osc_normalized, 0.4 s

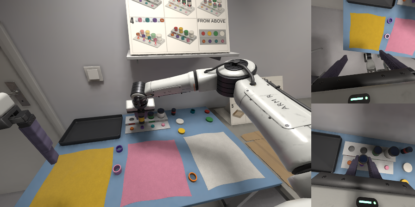R 649 -176 81, 48 -13 -87, -26 -97 0, 34. L 398 189 240, 0 0 -100, 0 -100 0, 128. Base. Head -25 32. Camera 151 -38 491, 77 -36 -53, -42 -91 0

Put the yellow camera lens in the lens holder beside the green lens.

[0.169, -0.049, -0.006, 0.000, 0.000, 0.000, 1.00, 0.000, 0.000, 0.000, 0.000, 0.000, 0.000, -1.00, 0.000, 0.000, 0.000, 0.000, 0.000]
